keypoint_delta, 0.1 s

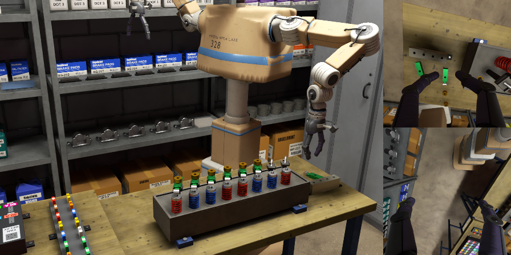R -247 248 1859, 0 100 0, 71 0 -71, 126, tips 0 -74 146, 0 74 147. L 453 615 1342, 0 100 -1, -78 0 -63, 32, tips 0 25 146, 0 -24 146. Base. Camera 1582, 0 35 93, 100 0 0

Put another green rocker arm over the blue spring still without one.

R500500500 L529523542500500501497499504t500500500i500500500 B500500500
